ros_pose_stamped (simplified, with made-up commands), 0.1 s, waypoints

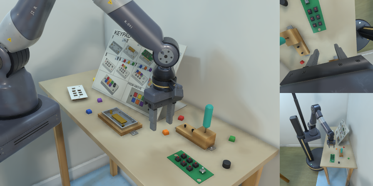R 234 -433 892, 0 1 -100, -89 45 0, 54. Camera -389 -670 1308, 81 40 -43, 45 -89 1
pose: {position: {x: 0.2342, y: -0.4334, z: 0.8925}, orientation: {x: -0.525, y: 0.851, z: 0.003, w: 0.005}}
gripper: {position: 0.0543}

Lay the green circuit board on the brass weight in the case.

pose: {position: {x: 0.1983, y: -0.5261, z: 0.8894}, orientation: {x: -0.532, y: 0.847, z: 0.005, w: 0.000}}
